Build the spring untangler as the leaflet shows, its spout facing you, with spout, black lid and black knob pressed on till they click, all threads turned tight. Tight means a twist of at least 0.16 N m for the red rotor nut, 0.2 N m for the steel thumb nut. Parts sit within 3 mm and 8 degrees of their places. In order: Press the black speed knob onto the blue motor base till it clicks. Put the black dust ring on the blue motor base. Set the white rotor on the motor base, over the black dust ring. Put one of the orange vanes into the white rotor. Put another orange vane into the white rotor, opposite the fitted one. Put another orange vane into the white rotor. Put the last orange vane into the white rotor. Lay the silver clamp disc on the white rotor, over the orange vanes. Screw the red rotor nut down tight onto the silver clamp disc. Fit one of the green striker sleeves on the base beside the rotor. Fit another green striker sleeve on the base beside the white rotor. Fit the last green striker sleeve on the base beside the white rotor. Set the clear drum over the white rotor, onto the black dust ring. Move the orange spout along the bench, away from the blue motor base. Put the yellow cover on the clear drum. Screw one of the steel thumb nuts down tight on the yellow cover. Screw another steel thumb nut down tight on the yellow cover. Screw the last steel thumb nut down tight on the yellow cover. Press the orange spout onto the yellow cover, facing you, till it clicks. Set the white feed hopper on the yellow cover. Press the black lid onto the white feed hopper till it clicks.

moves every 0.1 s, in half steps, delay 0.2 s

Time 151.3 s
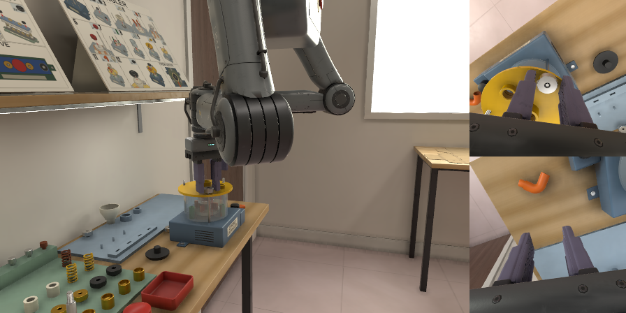C510 R486561520500600500453500412039e577506526 L482559458500600500413500451032e506511372

R497502497 L416494489500478500500
R479512478499498497500 L397518487499474502500
R459522459499496497497 L394536490499472502500
R438534440499494497500 L402560492499476502500
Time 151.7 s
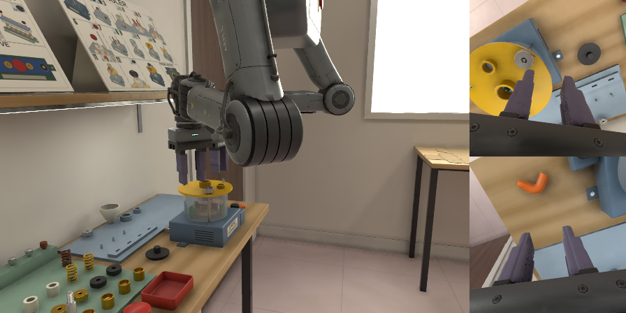C510 R486562519500600500454500411039e577506526 L470554457500600500419501442036e510512375

R430542428497490497500 L416580498500478500500
R426542422497490497500 L417582502500478500500
R425542421497490497500 L407570505499478502500
R422542422497490497500 L396548511499474502500
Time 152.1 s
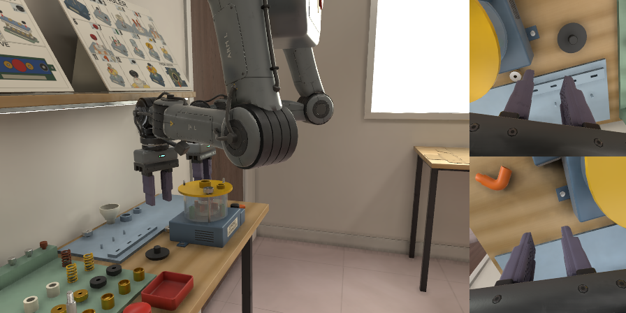C510 R472570506503600499459500409036e561513528 L450568456501600500431501428036e509515386

R425542421497492497500 L389532517499470502500
R430540428497492497500 L386524524501470503500
R438536435497492497500 L389522527502470501500
R452526450499494497500 L397520529500472500500
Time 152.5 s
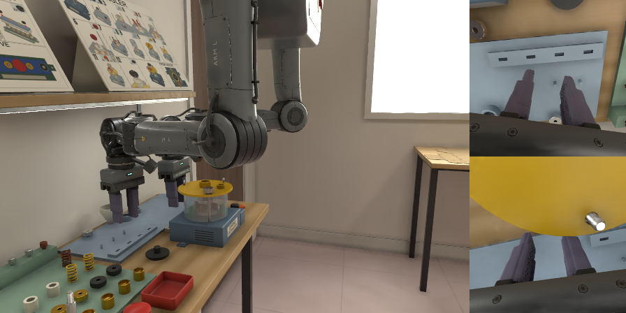C510 R456579489506600498465501406036e540518521 L427578459500600500447500415036e499518399

R468518467498496499500 L408518529499474502500
R485510485 L430514523499480502500
L456510516500488500500
R503500499500500500500 L477506508
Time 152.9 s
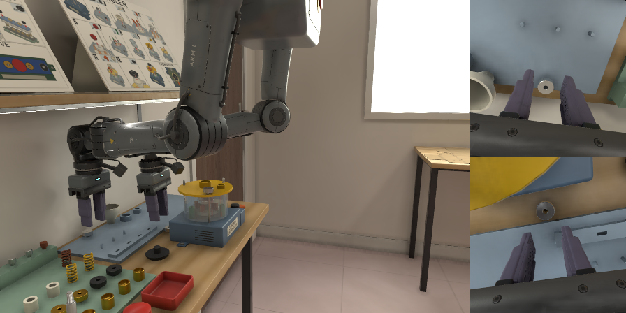C510 R446585479508600497469500405036e526518514 L406582465500600500465500406036e482517413

hold
hold
R502500501
hold
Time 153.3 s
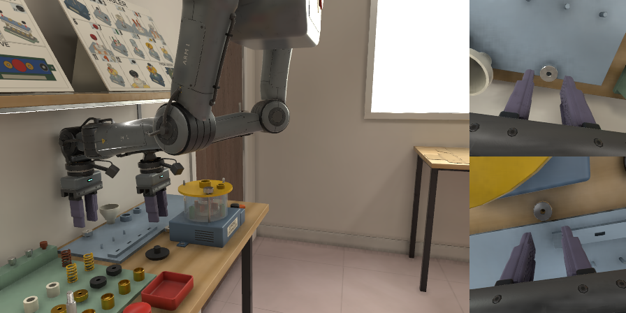C510 R446585479508600497469500405036e525518513 L401583466501600500468500405036e476515417

hold
R519504495
R537508489
R539522490
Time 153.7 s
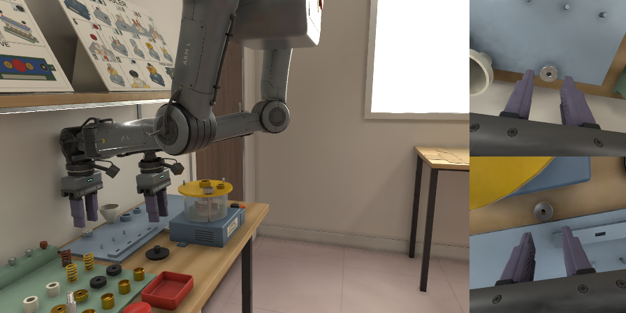C510 R447585479508600497469500405036e525518513 L401583466500600500468500405036e476515417

R525532493
R510530496
R503522499500500500464
R500512500
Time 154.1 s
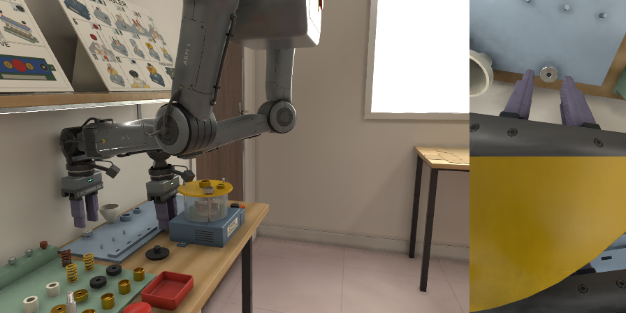C510 R454590477508600497469500405036e530518514 L401583466500600500468500405036e476515417

hold
hold
hold
hold
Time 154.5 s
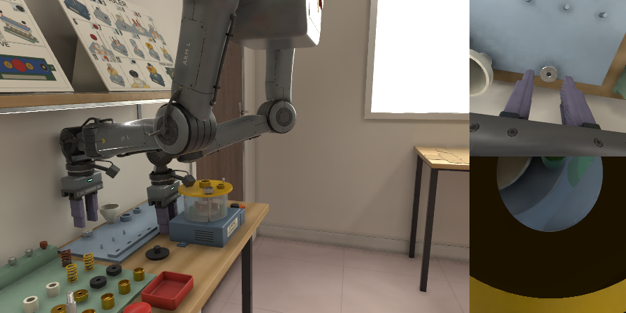C510 R454592477508600497469500405028e530518514 L401583466500600500468500405036e476515417

R500496500
R500480500
R501464503500498500500
R504458517500494500500
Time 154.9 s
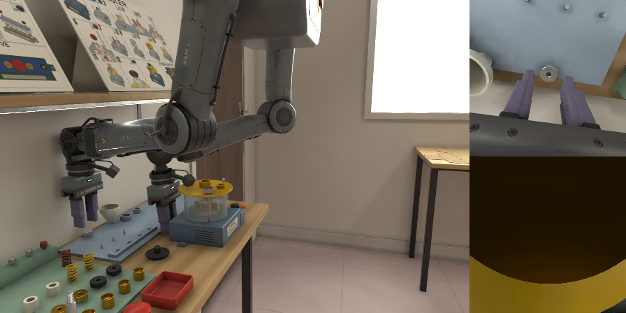C510 R454591477508600497469500405024e530518514 L401583466500600500468500405036e476515417

R511460537500490500500
R521462565501482498500
R530462588501474498500
R543458596500470500500
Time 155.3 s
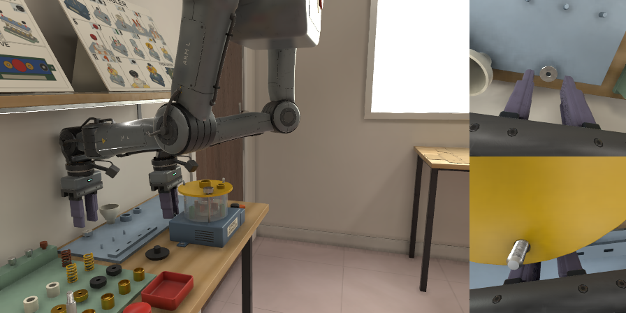C510 R455582482508600497475500403024e533518517 L401583466500600500468500405036e476515417

R555454588500470500500
R568442554501474498500
R576430516503476499500
R576426479503474499500
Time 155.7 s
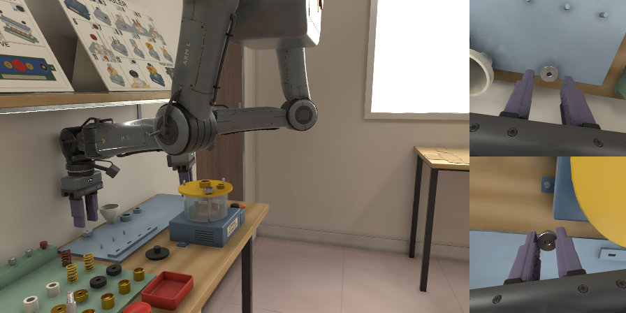C510 R466572502508600499496499400024e547517521 L401583467500600500468500405036e476515417

R572432452501474498500
R566452434498474499500
R562472428498474499500
R549488440499480497500
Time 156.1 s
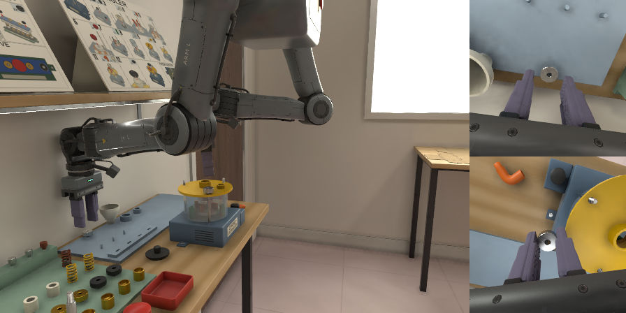C510 R482557496508600502516501401024e560514526 L401583466500600500468500405036e476515417

R531498457501486498500
R514502476
hold
R501500498498500499500
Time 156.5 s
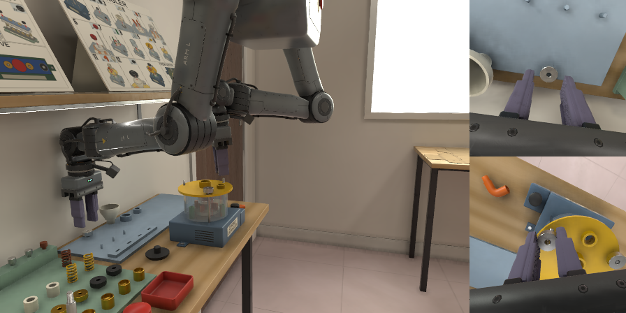C510 R491555485508600503529501404024e562513530 L401583466500600500468500405036e476515417

hold
hold
R500508500
R500516500
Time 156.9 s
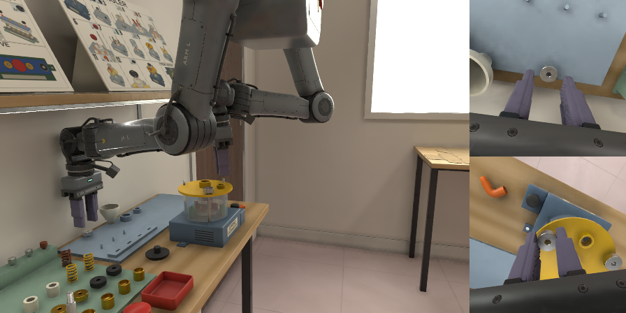C510 R491555484509600503529500404024e562513530 L401583466500600500468500405036e476515417

R500518500
R500516500500506500500
R500510500499532502500
R500504500499560502500
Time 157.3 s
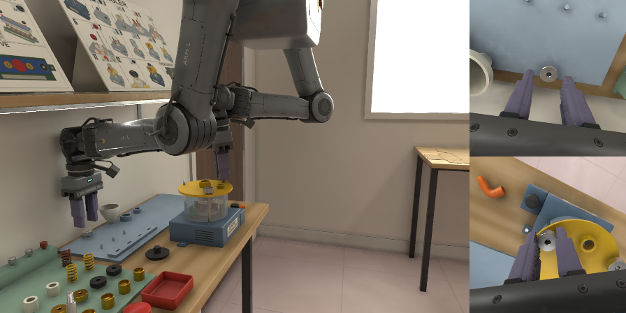C510 R491558484509600503529500404024e562513531 L401583466500600500468500405036e476515417

R500504500500574500500e508496501
R500502500500572500500
R500502500500544500500
hold
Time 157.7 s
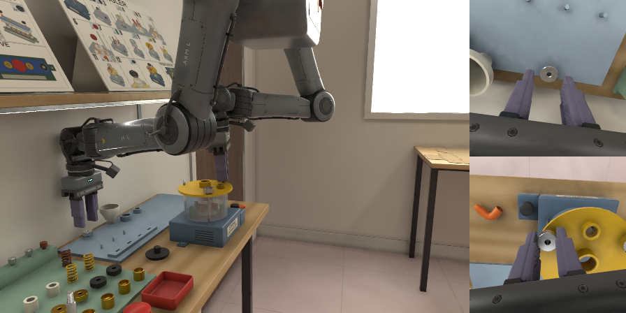C510 R491559484509600499485500401024e563512532 L401583466500600500468500405036e476515417

R500502500500502500500
hold
R500500500
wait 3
R500500500500500500510
R500500500500500500506
hold
hold
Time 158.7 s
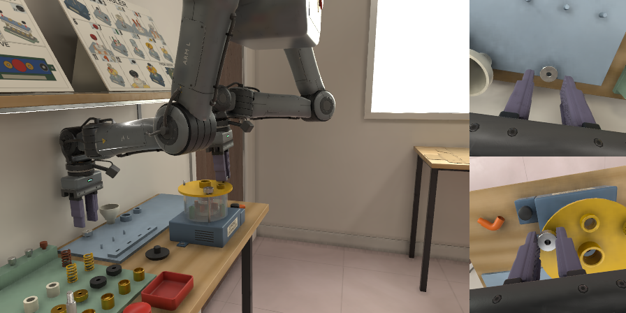C510 R491559484508600498473500404024e564512532 L401583466500600500468500405036e476515417

hold
R485502511501500507500
R467502521505500515500
R468502508505500515500
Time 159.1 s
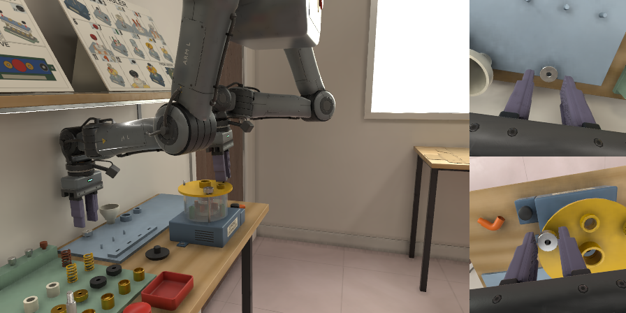C510 R491559484508600498473500404030e564512532 L401583466500600500468500405036e476515417

R482502486
R525502471
R569500470
R571500486
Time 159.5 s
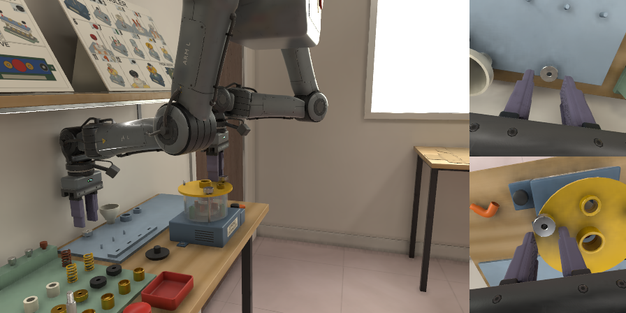C510 R485559485500600500473500404030e559513538 L401583467500600500468500405036e476515417

R536500508
R477500525
R431500530
R434500514
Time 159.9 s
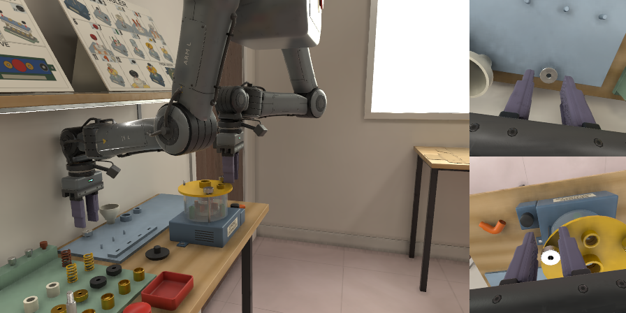C510 R496559483500600500473500404030e561509546 L402583466501600500468500405036e476515417

R467500491
R522500474
R568500472
R571500486
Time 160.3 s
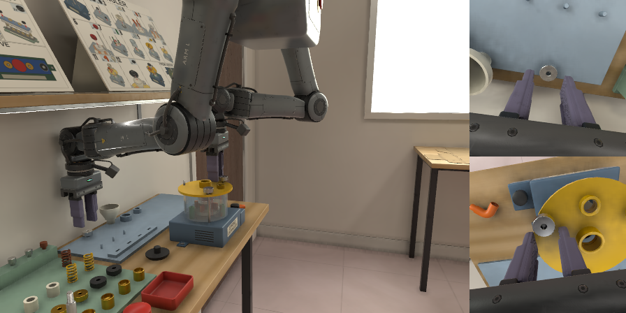C510 R485559485500600500473500404030e559512538 L401583467500600500468500405036e476515417

R534500508
R477500525
R432500528
R436500514
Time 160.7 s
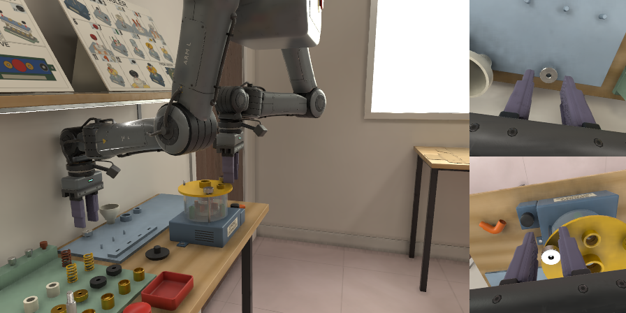C510 R496559483500600500473500404030e561509547 L402583466501600500468500405036e476515417

R467500491
R522500474
R569500470
R569500485498500499500
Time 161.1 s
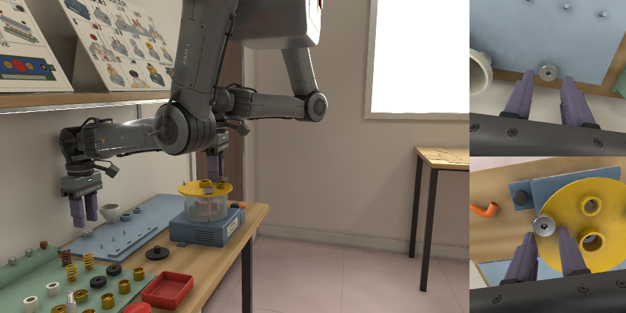C510 R485559485500600500473500404030e558512538 L401583467500600500468500405036e476515417

R534500508
R478500526
R433500531
R434500514
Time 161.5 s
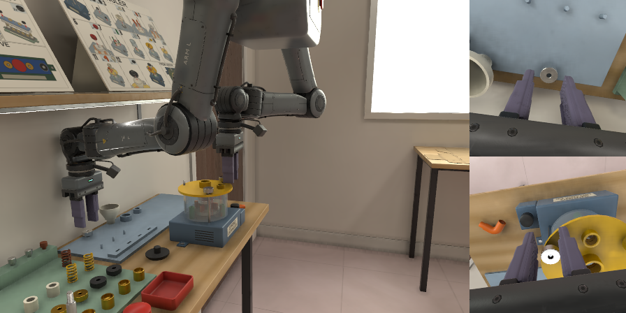C510 R496559483500600500473500404030e561509547 L402583466500600500468500405036e476515417

R467500491
R522500474
R568500472
R569500485
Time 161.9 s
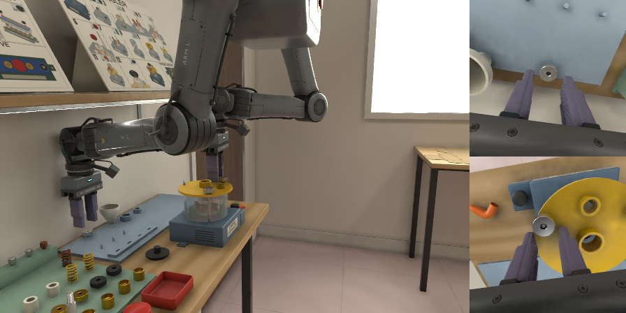C510 R485559485500600499473500404030e558512538 L401583467500600500468500405036e476515417

R534500508
R478500528
R431500530
R434500514
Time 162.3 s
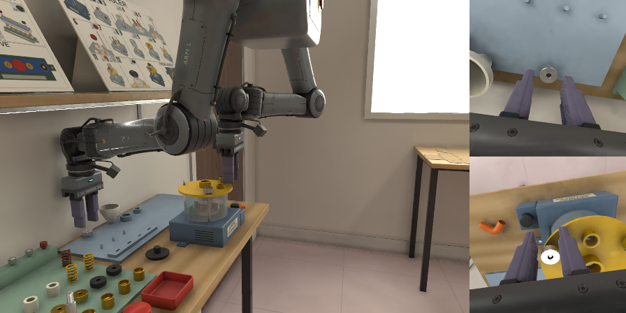C510 R496559483500600500473500404030e560509547 L402583466500600500468500405036e476515417

R467500491
R522500474
R569500470
R569500485
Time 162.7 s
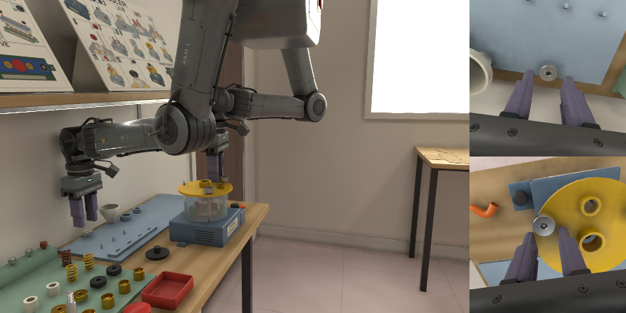C510 R485559485500600500473500404030e558513539 L401583467500600500468500405036e476515417

R536500508
R478500528
R431500530
R434500514
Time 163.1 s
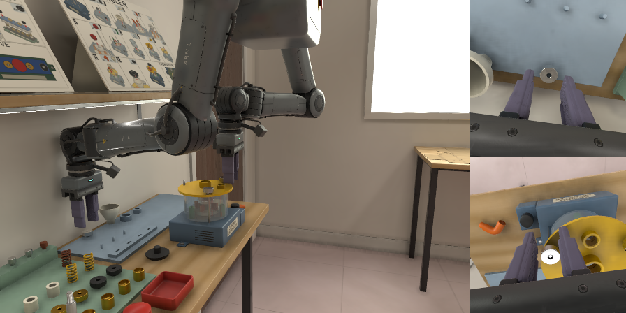C510 R496560483500600500473500404030e560509548 L402583466500600500468500405036e476515417

R466500492
R522500474
R569500470e506486542
R567500485
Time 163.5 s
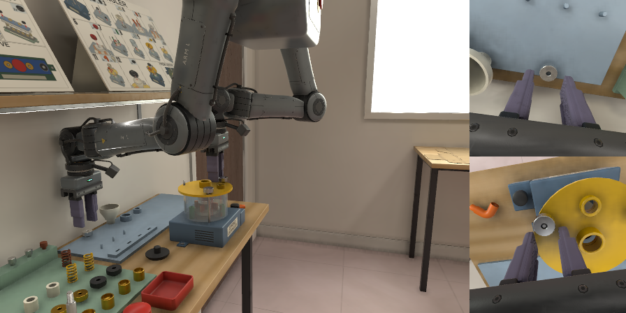C510 R485559485500600500473500404030e558512539 L401583467500600500468500405036e476515417

R534500508
R478500526
R431500530
R431500515
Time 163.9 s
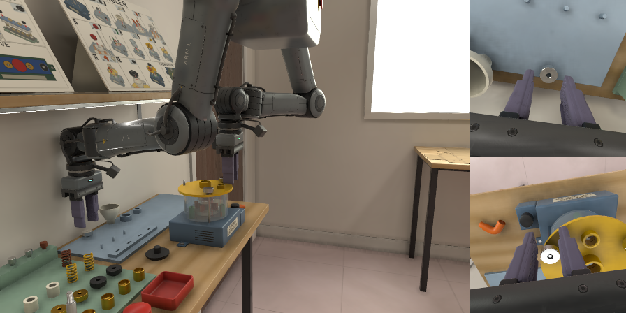C510 R496560483500600500473500404030e560509547 L402583466501600500468500405036e476515417

R464500492
R519500475
R568500472
R578502485
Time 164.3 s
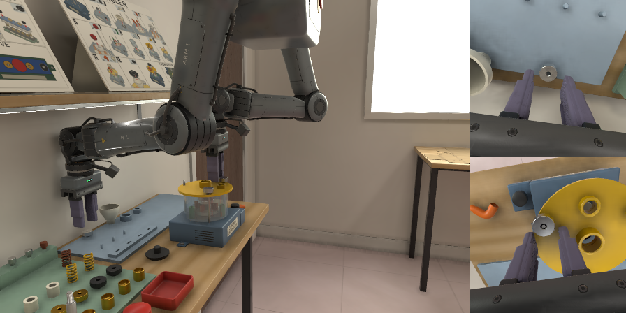C510 R485560485500600499473500404030e558512538 L401583467500600500468500405036e476515417

R546502504 L509502493500500500500
R478500526
R429498531
R428500516
